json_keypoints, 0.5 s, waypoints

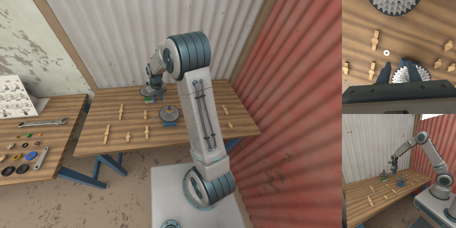R 562 159 151, 0 1 -100, 39 -92 -1, 38. Base. Head -7 52. Camera -2 142 732, 61 -7 -79, -12 -99 0
{"arm": {"points": [561.5, 158.6, 271.2, 550.3, 186.0, 151.4, 572.9, 132.8, 151.1]}, "base": [0.0, 0.0, 0.000], "head": [-0.119, 0.914]}

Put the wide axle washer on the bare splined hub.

{"arm": {"points": [544.3, 206.3, 187.5, 526.1, 229.7, 67.7, 563.7, 185.9, 67.3]}, "base": [0.1, 0.0, 0.000]}
